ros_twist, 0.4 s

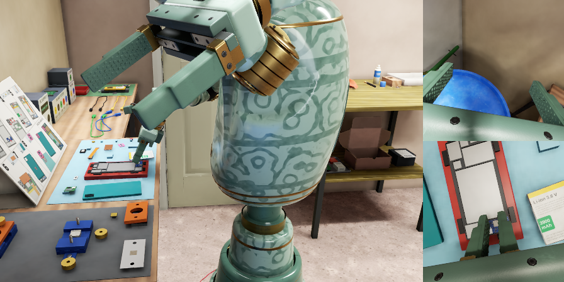R 393 -151 40, 43 6 -90, 14 -99 0, 14. L 203 609 451, 70 52 -50, 61 -79 2, 110. Base. Camera 113 918 531, 4 -93 -37, -100 -4 1

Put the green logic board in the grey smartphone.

right_twist: {linear: {x: 0.067, y: 0.061, z: 0.019}, angular: {x: 0.02, y: 0.21, z: -0.59}}
right_gripper: {position: 0.014}
left_twist: {linear: {x: 0.000, y: 0.000, z: 0.000}, angular: {x: 0.00, y: 0.00, z: 0.00}}
left_gripper: {position: 0.110}
cmd_vel: {linear: {x: 0.000, y: 0.000}, angular: {z: 0.000}}
